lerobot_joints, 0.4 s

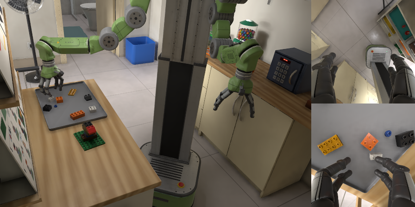R joints 68 13 22 54 146 107 89, 258 -631 45, 0 0 -100, 98 -19 0, 57, tips 18 -37 146, 18 37 147, -18 36 147, -18 -37 147. L joints 19 -40 65 90 66 -155 137, 354 291 205, 0 0 -100, 0 -100 0, 126, tips 18 74 147, 18 -74 147, -18 -74 147, -18 74 147. Torso joints 837. Base. Camera 1341 169 781, -83 -18 -53, -25 96 7
{"right_j1.pos": 67.8, "right_j2.pos": 13.2, "right_j3.pos": 21.5, "right_j4.pos": 53.6, "right_j5.pos": 145.9, "right_j6.pos": 107.2, "right_j7.pos": 89.2, "right_grip.pos": 45, "right_thumb_x.pos": 18.5, "right_thumb_y.pos": -36.8, "right_thumb_z.pos": 146.2, "right_index_x.pos": 18.4, "right_index_y.pos": 36.5, "right_index_z.pos": 146.5, "right_middle_x.pos": -18.4, "right_middle_y.pos": 36.3, "right_middle_z.pos": 146.7, "right_ring_x.pos": -18.4, "right_ring_y.pos": -36.8, "right_ring_z.pos": 146.6, "left_j1.pos": 19.1, "left_j2.pos": -39.8, "left_j3.pos": 65.4, "left_j4.pos": 89.8, "left_j5.pos": 65.8, "left_j6.pos": -154.7, "left_j7.pos": 136.7, "left_grip.pos": 100, "left_thumb_x.pos": 18.4, "left_thumb_y.pos": 74.0, "left_thumb_z.pos": 146.6, "left_index_x.pos": 18.4, "left_index_y.pos": -74.1, "left_index_z.pos": 146.5, "left_middle_x.pos": -18.4, "left_middle_y.pos": -74.1, "left_middle_z.pos": 146.5, "left_ring_x.pos": -18.4, "left_ring_y.pos": 74.1, "left_ring_z.pos": 146.5, "t1.pos": 837.3, "forward.pos": 0.0, "left.pos": 0.0, "turn_left.pos": 0.0}

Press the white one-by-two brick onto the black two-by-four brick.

{"right_j1.pos": 65.1, "right_j2.pos": 17.2, "right_j3.pos": 19.9, "right_j4.pos": 50.8, "right_j5.pos": 146.1, "right_j6.pos": 106.6, "right_j7.pos": 92.2, "right_grip.pos": 46, "right_thumb_x.pos": 18.5, "right_thumb_y.pos": -36.9, "right_thumb_z.pos": 146.2, "right_index_x.pos": 18.4, "right_index_y.pos": 37.6, "right_index_z.pos": 146.5, "right_middle_x.pos": -18.4, "right_middle_y.pos": 35.8, "right_middle_z.pos": 146.4, "right_ring_x.pos": -18.4, "right_ring_y.pos": -36.7, "right_ring_z.pos": 146.7, "left_j1.pos": 19.1, "left_j2.pos": -39.8, "left_j3.pos": 65.4, "left_j4.pos": 89.8, "left_j5.pos": 65.8, "left_j6.pos": -154.7, "left_j7.pos": 136.7, "left_grip.pos": 100, "left_thumb_x.pos": 18.4, "left_thumb_y.pos": 74.0, "left_thumb_z.pos": 146.6, "left_index_x.pos": 18.4, "left_index_y.pos": -74.1, "left_index_z.pos": 146.5, "left_middle_x.pos": -18.4, "left_middle_y.pos": -74.1, "left_middle_z.pos": 146.5, "left_ring_x.pos": -18.4, "left_ring_y.pos": 74.1, "left_ring_z.pos": 146.5, "t1.pos": 837.3, "forward.pos": 0.0, "left.pos": 0.0, "turn_left.pos": 0.0}
